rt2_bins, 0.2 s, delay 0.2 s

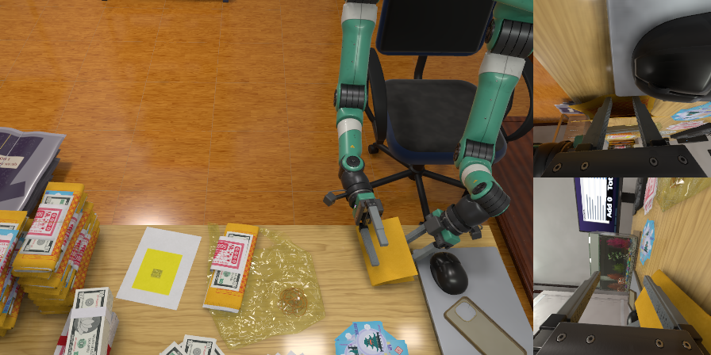R 535 169 88, 74 68 -2, -2 -2 -100, 80. L 456 215 16, 40 -44 -80, 74 67 0, 38. Base. Camera 1151 256 998, -54 -35 -76, -56 82 2

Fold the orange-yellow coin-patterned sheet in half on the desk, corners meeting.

0 128 129 118 128 128 128 0 128 128 128 128 128 128 135 128 128 128
